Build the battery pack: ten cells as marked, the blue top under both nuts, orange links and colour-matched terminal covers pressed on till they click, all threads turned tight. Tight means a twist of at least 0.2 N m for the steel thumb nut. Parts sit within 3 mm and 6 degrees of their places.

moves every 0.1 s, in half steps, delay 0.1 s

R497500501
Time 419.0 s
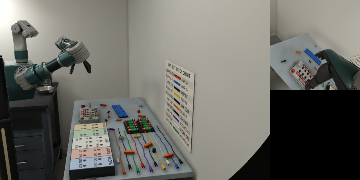C515 R411586691500600500591499542096t515488623i521606624m504606625r487607622l472604602e427543607

Rm500498500
Ri498500500m500481499r500489501l500498501
Ri496500500m500456485r500458494l502476507
Ri495500500m502445462r502437467l506446496
Rm502460457r503450448l507439468
Ri498500500m502483470l505462455
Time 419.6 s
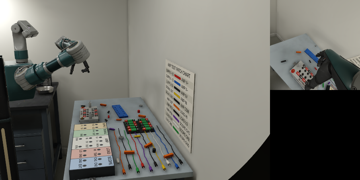C515 R411586691500600500591500542076t515488623i517605624m505552599r488549602l476562605e427543607

Rm501496487l501489465
Rm500499494l500500486
Rm500500495r500501495l501500495
Rl501501497 B501496504
Rr500500498l501500499 B504488514
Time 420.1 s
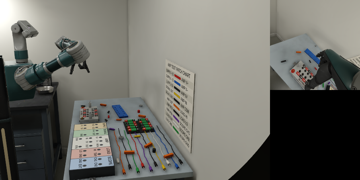C515 R411586691500600500591500542072t515488623i515605624m506544575r490540568l479538562e427543607

Rr500500499l500501499 B508476527
B513464539
B515456547
B517454551
B516456549
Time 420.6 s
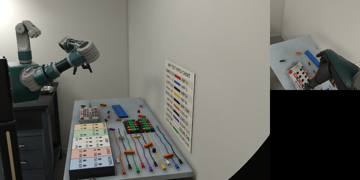C515 R417586689500600500585500553072t515488623i515605624m506544574r490540566l479539560e441544608

B514462543
B510471533
B506483521
hold
hold
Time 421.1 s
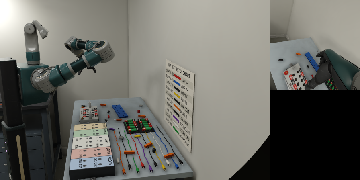C515 R423586689500600501577500563072t515488623i515606624m506544574r490540566l479539560e459543612

hold
hold
hold
R501500498
hold
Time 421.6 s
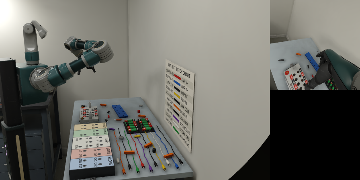C515 R423586690500600501578500563072t515488623i515606624m506544574r490540566l479539560e459543612

hold
R496500500
hold
Re503500497
Re504496500
Re504492500
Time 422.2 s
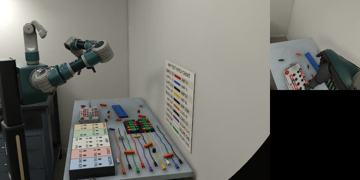C515 R423586689500600501578500563072t515488623i515606624m506544574r490540566l479539560e459543612

Re504490500
Re506490500
Re507488503
Re507486503
Re507484503
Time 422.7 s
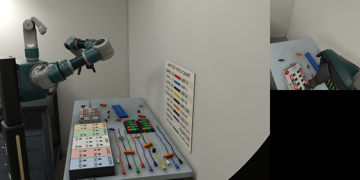C515 R423586690500600501577499563072t515488623i515606624m506544574r490540566l479539560e460540613

R496502500e507482503
Re507482505
Re507482503
Re507484503
R496500499e507484503
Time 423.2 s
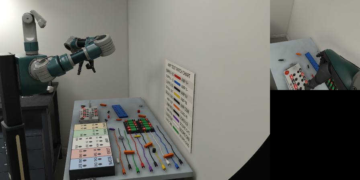C515 R423586690500600501578499563072t515488623i515606624m506544574r490540566l479539560e461535614

Re507484505
Re509484506
Re509482506
Re507482505
Re507484505
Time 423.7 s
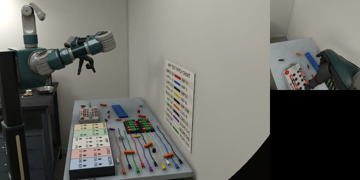C515 R423586690500600500578500563072t515488623i515606624m506544574r490540566l479539560e463530616

Re507484505
Re507484505
Re507484505
R496498500e506484507
Re506484507
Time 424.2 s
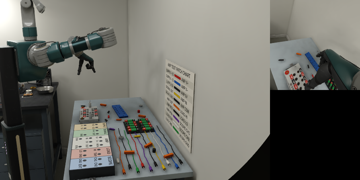C515 R423586690500600500578500563072t515488623i515606624m506544574r490540566l479539560e464526619

Re507484505
R496500499e505484504
Re505486504
Re505484504
R496498500e505484504
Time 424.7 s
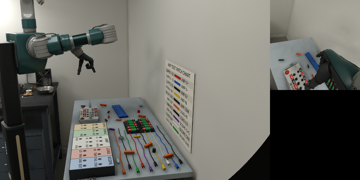C515 R423586689500600500578499563072t515488623i515606624m506544574r490540566l479539560e465521621

Re503488503
R496498500500500500500e502490501
Re503492499
hold
Re503494497
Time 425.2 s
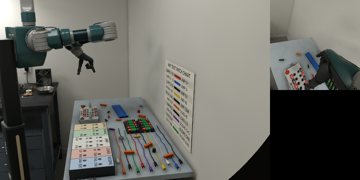C515 R423586690500600500577500563072t515488623i515606624m506544574r490540566l479539560e466518623

hold
hold
hold
hold
Re502514494
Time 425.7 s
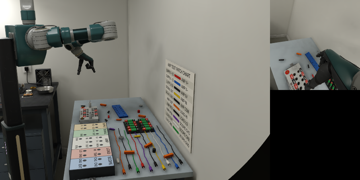C515 R423586690500600500577500563072t515488623i515606624m506544574r490540566l479539560e466517623

Re507542488
hold
R497498501e505584481
Re502604479
Re495602481
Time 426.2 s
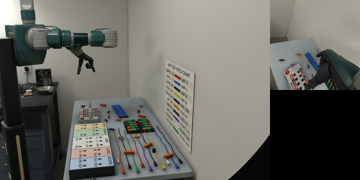C515 R422586690500600500577500563072t515488623i515606624m506544574r490540566l479539560e466528621

Re491584486
Re486582486
Re480578490
Re476580490
R497500501e473578492
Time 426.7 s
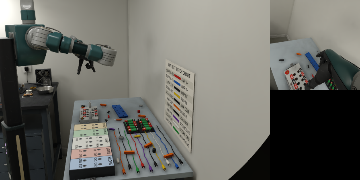C515 R423586689500600500577500563072t515488623i515606624m506544574r490540566l479539560e463551618

Re469574492
R501502498t500504501i500497501e475558486
R513514490501496498500t500509502i500491502e496524462
R528530477501492498500t500511501i500489501e511500429
R548544465502488501500t500513500i500488500e515490392
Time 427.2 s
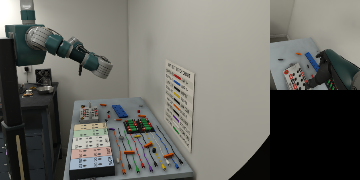C515 R425588688501600500576499565062t515494625i515599626m506544574r490540566l479539560e457567615

R560556457502486501500t500510500i500489500
R563560454500484500500t500511500i500488500e496492367
R563560454500484500500t500513500i500487500e488484377
R563560456500484500500t500511500i500488500e487472385
R564560457502482501500t500510500i500488500e485462395
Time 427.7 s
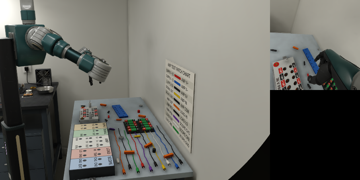C515 R442603676500600500567500574034t515513625i516579625m506544574r490540566l479539560e457564584

R564560457502478501500t500509500i500488500e485458408
R565560455501476498500t500509500i500495500e483460422
R565560455501472498500i500497500e485460436
R562558458502468501500t501517496i502482495m500500499r500500498l500500498
R559554461502466501500t500502500i500497500m500500501r500500499l500500499
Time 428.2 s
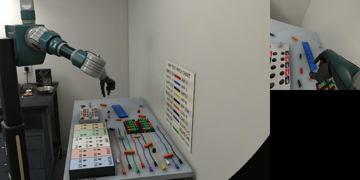C515 R459619664500600500549500587015t515526625i516567625m506544574r490540566l479539560e453554563

R553550463500464500500t501510498i501491498m500500499
R550548466500464500500t499495501i498508502m500500501r500500501l500500501
R549544468503464499500
R547542467503466499500
R547542469501466498500
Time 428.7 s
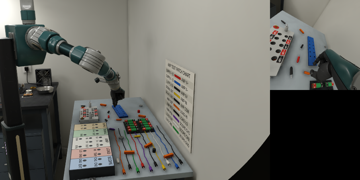C515 R474632654500600500519500598009t515529624i515564625m506544575r490540566l479539560e453548558

R547544469499466497500i500501500
R545546468500466500500
R539542472500468500500
R532538478503472499500
R519532486501480498500
